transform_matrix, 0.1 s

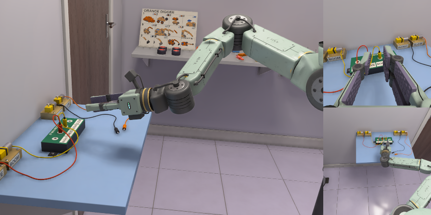R 852 -20 116, 95 -18 -26, -20 -98 -6, 24. Camera 620 812 459, 5 -93 -37, -100 -8 6
matrix: 0.238 -0.203 0.950 0.852 -0.112 -0.977 -0.181 -0.020 0.965 -0.063 -0.255 0.116; gripper: 0.024

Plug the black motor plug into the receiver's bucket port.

matrix: 0.358 -0.339 0.870 0.835 -0.199 -0.938 -0.283 -0.029 0.912 -0.072 -0.403 0.131
